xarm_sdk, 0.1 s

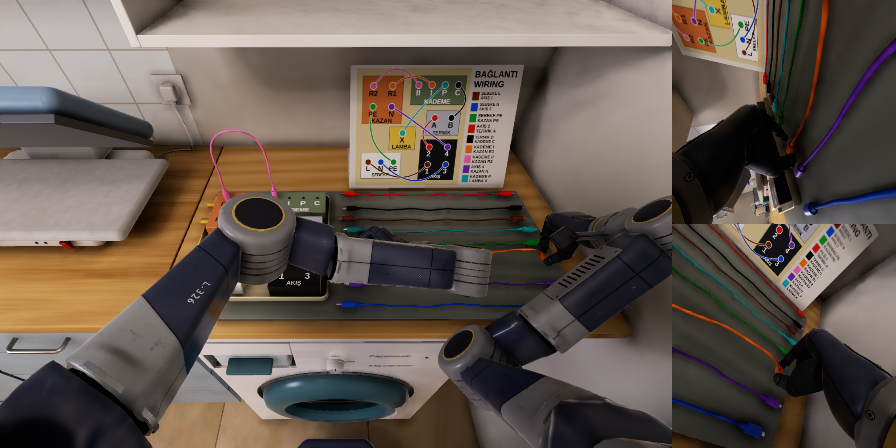R 469 -423 962, 0 -9 -100, 100 0 0, 1, tips 15 35 125, 16 58 127, 7 45 63, -10 42 56, -22 42 51. L 469 -48 927, -1 73 -68, -100 -1 1, 12, tips 15 -28 125, 15 -66 126, 6 -43 74, -10 -41 66, -21 -39 59. Base. Head 0 48. Camera 113 -2 1455, 67 0 -75, 0 -100 0
right.set_servo_cartesian([469.4, -423.1, 961.9, -179.9, 5.1, 90.2])
right.set_gripper_position(9)
right.move_thumb(15.2, 35.4, 124.5)
right.move_index(15.7, 57.6, 126.7)
right.move_middle(6.8, 45.1, 62.7)
right.move_ring(-10.0, 42.1, 56.1)
right.move_little(-21.8, 42.2, 50.7)
left.set_servo_cartesian([469.4, -48.4, 926.7, 179.4, 47.2, -89.9])
left.set_gripper_position(105)
left.move_thumb(15.0, -27.7, 124.7)
left.move_index(15.0, -65.6, 125.6)
left.move_middle(6.3, -43.5, 74.1)
left.move_ring(-9.8, -40.5, 66.0)
left.move_little(-21.0, -39.3, 59.3)
base.move(0.0, 0.0, 0.0)
head.move(0.0, 48.1)

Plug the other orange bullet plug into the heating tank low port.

right.set_servo_cartesian([469.4, -423.0, 962.1, -179.9, 5.0, 90.2])
right.set_gripper_position(0)
right.move_thumb(17.3, 50.2, 119.6)
right.move_index(18.7, 42.6, 121.6)
right.move_middle(6.8, 44.3, 63.4)
right.move_ring(-10.5, 41.5, 56.7)
right.move_little(-21.4, 42.2, 50.5)
left.set_servo_cartesian([469.6, -48.7, 919.5, 179.4, 51.6, -90.1])
left.move_thumb(14.9, -27.8, 124.7)
left.move_index(14.8, -65.3, 125.5)
left.move_middle(6.2, -43.6, 74.3)
left.move_ring(-9.8, -40.6, 65.6)
left.move_little(-21.6, -39.3, 58.7)
base.move(-0.1, 0.0, 0.0)
